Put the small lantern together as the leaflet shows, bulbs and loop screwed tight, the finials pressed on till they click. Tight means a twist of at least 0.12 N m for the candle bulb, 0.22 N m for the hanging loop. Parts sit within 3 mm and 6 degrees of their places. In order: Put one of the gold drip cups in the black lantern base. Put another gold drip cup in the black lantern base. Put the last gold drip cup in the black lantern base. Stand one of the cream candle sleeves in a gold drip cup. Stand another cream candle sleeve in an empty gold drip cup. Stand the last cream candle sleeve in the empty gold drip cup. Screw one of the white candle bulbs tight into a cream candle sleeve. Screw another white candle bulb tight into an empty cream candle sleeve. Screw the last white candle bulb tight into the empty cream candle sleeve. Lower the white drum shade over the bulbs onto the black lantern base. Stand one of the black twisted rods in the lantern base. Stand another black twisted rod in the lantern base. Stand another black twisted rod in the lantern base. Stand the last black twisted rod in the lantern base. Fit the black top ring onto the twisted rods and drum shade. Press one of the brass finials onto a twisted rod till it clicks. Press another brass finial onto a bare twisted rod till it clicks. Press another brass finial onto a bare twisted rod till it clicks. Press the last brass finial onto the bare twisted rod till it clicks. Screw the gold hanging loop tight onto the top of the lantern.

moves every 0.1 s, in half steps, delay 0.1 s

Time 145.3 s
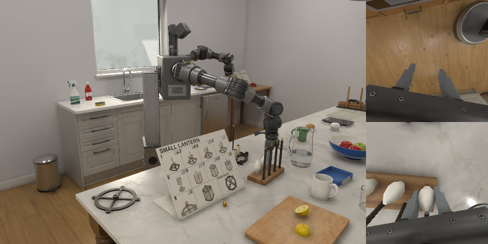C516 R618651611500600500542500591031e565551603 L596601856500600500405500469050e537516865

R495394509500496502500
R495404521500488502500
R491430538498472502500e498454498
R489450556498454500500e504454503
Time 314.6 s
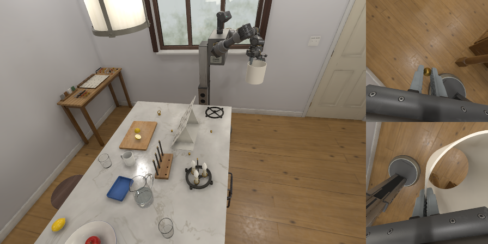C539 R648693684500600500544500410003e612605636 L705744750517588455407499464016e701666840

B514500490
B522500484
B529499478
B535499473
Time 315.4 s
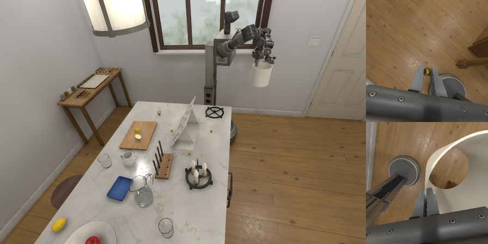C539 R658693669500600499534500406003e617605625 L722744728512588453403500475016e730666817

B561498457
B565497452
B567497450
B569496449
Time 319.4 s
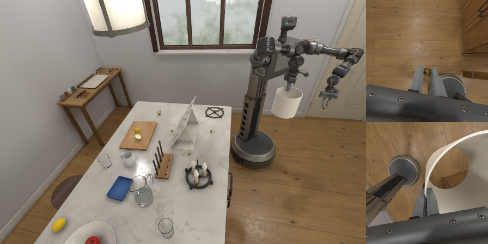C539 R679693554500600500466500406003e619606547 L767744556479588457410500544016e831666620

B517500488
B524500484
B532500480
L500502496 B539499476
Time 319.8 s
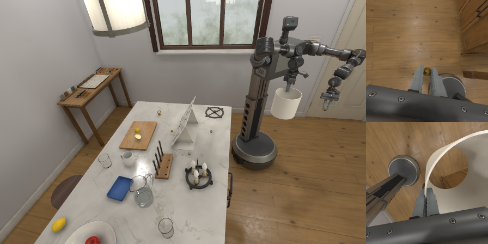C539 R676693549500600499462500407003e617606545 L765744547477588458412500548016e831666608

B545499470
R499498497 B550499464
B555499461
B560498455
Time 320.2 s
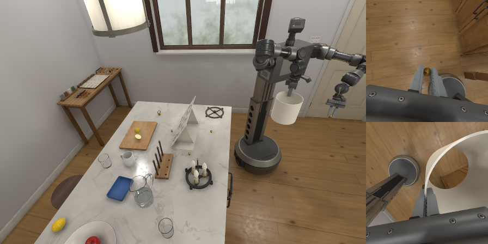C539 R673693533500600500454500411003e613606535 L761744524473588460417500556016e832666578

B565498451
R497500496 L497502496 B566497449
B569497447
B571497446
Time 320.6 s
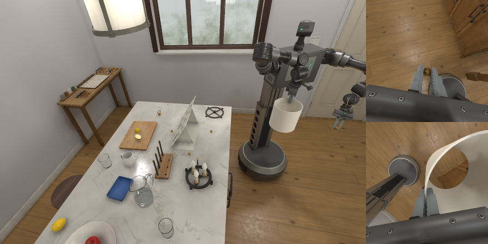C539 R664693512500600500442500418003e605606522 L750744490468588464426500567016e828666534

B573497445
B573496443
B572496444
B571497447
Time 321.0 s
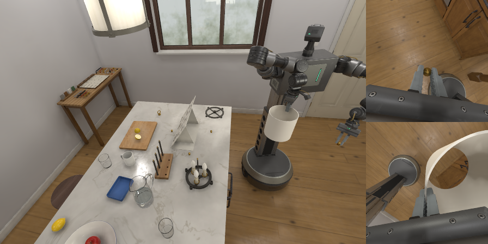C539 R650693490500600500430500429003e593606510 L731744454462588470437500578016e816666485

B569497448
B567497448
B563497451
B560497455
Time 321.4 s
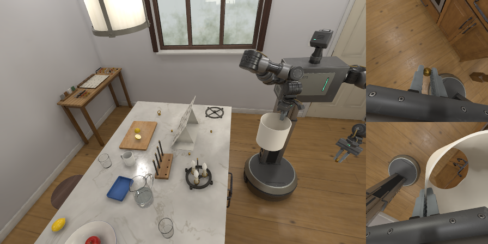C539 R634693471500600500419500441003e581606499 L708744423458588477450499587016e796666440

B554498459
B550498463
B543498468
B537498471
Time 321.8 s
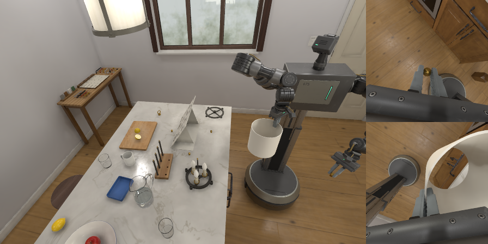C539 R618694457500600500413500451003e570606492 L686744401456588482461499592016e776666407

R503496504 L503496504 B529499479
B523499484
R505496503499498502500 L505496503 B516499489
B509499493
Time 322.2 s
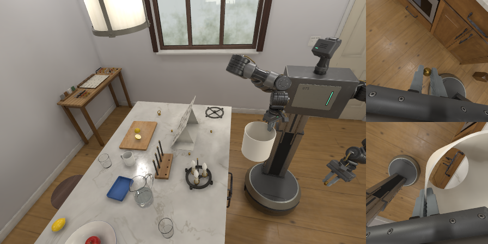C539 R609694450500600500409500458003e563606489 L672744390455588485468500595016e763666389

B504499497
B508499491
B517499482
B527499474
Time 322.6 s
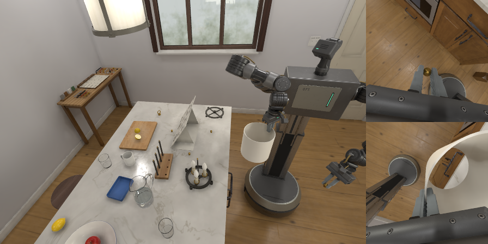C539 R608693449500600500409500458003e561606488 L670744387454588486470500595016e760666385

R487504491 L490506493 B536499471
B545498464
B551498458
R500498500 B557497452
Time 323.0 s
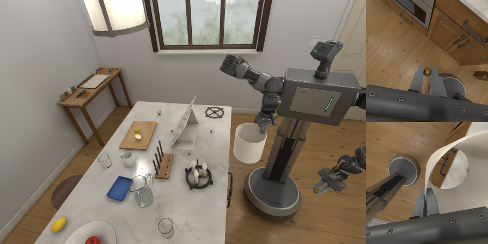C539 R594693446500600500405500468003e553606488 L650744377453588490479500598016e740666366

R500496504499502502500 L500498504 B562497447
B566497443
B569497441
B569496440
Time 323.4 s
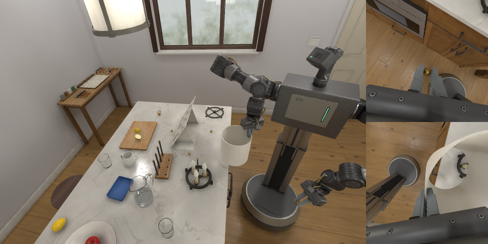C539 R573693440500600500401500484003e538606489 L618744364452588498495500600016e703666338

L498500499 B569496438
B567496441
B564497444
R503496506 B560497447
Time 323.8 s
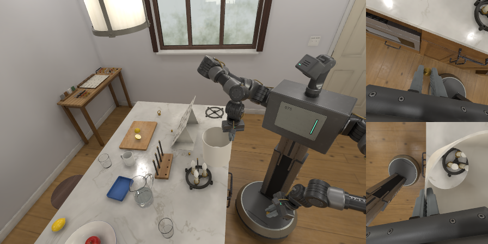C539 R547693437500600500400500502003e523606492 L577744354453588507514499599016e658666314

B553498453
B548498458
B539499466
B530499473
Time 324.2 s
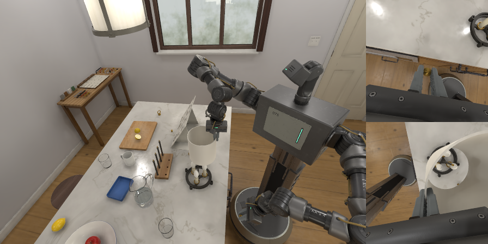C539 R526693439500600500401500517003e511606497 L544744352454588514528499596016e618666300

L508496502 B522499481
B513500489
R507496499501498503500
hold
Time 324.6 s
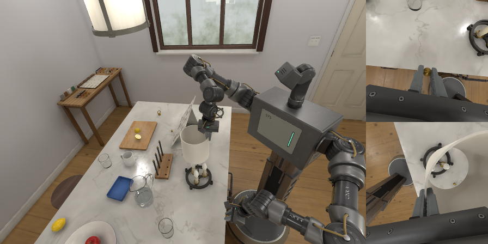C539 R518694440500600500403500523003e506606499 L530744353455588516534500594016e601666296

hold
R502496501
hold
hold
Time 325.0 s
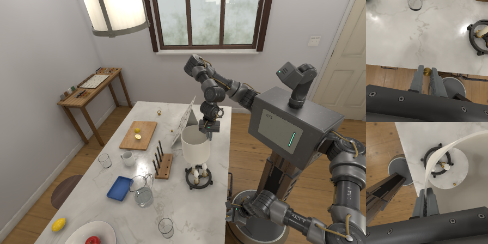C539 R519693439500600500402500522003e505606498 L531744352455588516533500594016e601666296

hold
hold
hold
L503498499
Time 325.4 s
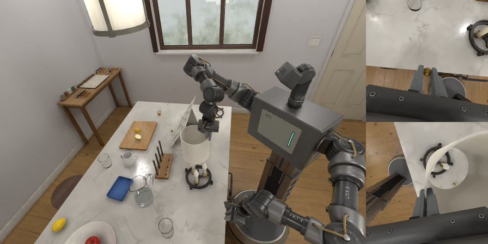C539 R518693440500600500403500522003e506606498 L530744353455588517534500594016e601666296

hold
R501508494
R506528480499496502500
R509554475500494500500
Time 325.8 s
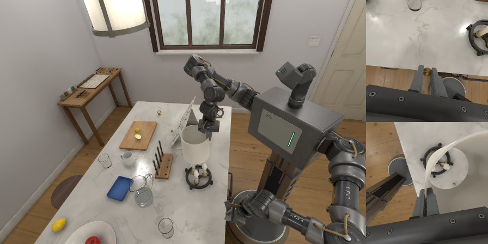C539 R519694440500600500403500522003e505606498 L531744353455588517534500594016e601666296

R507578483
R502594492502498501500
R500600500e465562460
R500598504e469562465
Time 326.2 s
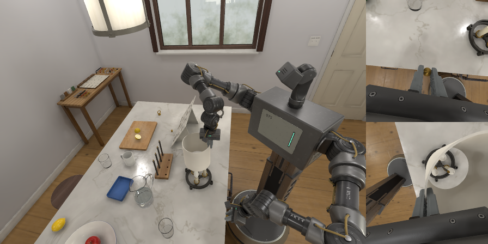C539 R520708436500600500402500519003e499615489 L531744353455588517534500594016e601666296

R500598504e471568466
R502598501e471576466
R503598499e474576468
R502590501e480572473
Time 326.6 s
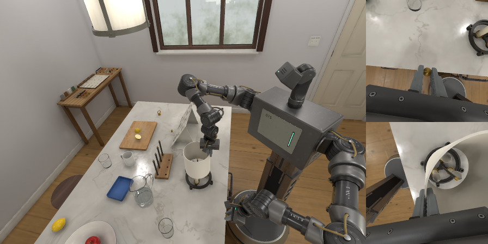C539 R520728436500600500402500519003e493629483 L531744353455588516534500594016e601666296

R499574502e486560479
R499548502e491540486
R501522503e495518493
R502504501e497504496
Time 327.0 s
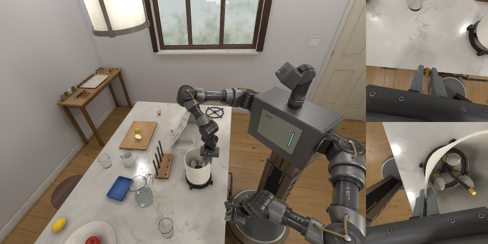C539 R519743436501600500402500519003e490641479 L530744353455588517534500594016e601666296

Re499496497 L502500501
hold
R500498500
R500502500
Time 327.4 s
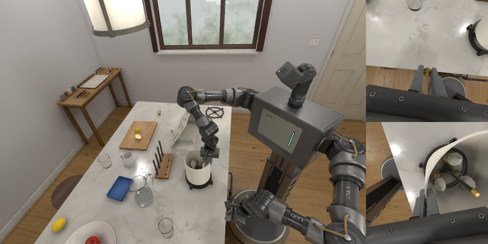C539 R520744436500600500402500519003e490642478 L531744353455588517534500594016e601666296

R502506501
R502508501501500503500
R502508501
R501508498
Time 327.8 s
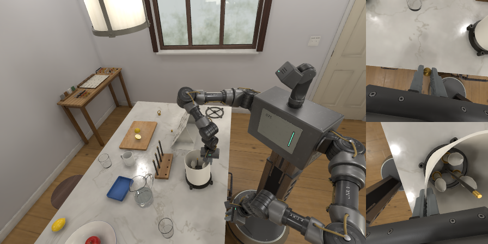C539 R520746436500600500402500519003e490643478 L531744353455588517534500594016e601666296

R501510498
R500510500
R501510503
R500510500
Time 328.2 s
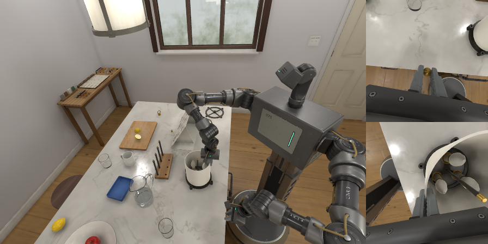C539 R520748436500600500402500519003e489645477 L531744353455588517534500594016e601666296

R500510500
R500508500
R502508501
R502506501
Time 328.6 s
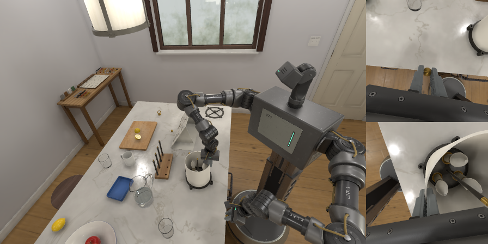C539 R520750436500600500402500519003e489647477 L531744353455588517534500594016e601666296

hold
hold
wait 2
R500500500500500500511
hold
